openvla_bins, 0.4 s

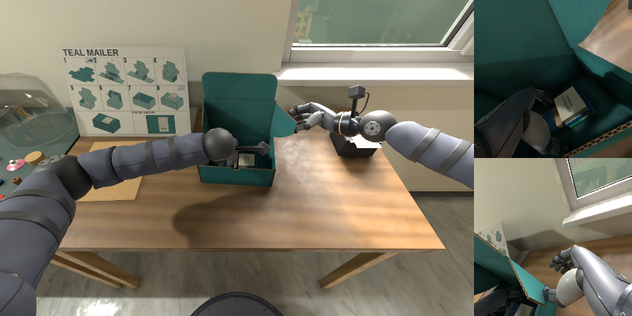R 155 -104 602, -87 29 41, 6 -75 65, 41, tips 14 20 124, 21 76 126, 4 76 125, -12 76 121, -27 78 109. L -18 19 654, 1 65 76, -6 76 -65, 79, tips 14 1 124, 23 -93 125, 6 -92 125, -10 -40 66, -21 -39 59. Base. Head 0 49. Camera 1300, 0 -66 -75

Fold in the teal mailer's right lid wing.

105 128 120 128 112 143 128 128 127 128 128 127 128 128 127 128 128 127 128 128 127 128 128 128 128 128 128 128 157 127 125 128 128 131 128 128 130 128 128 128 125 128 128 126 128 128 128 128 128
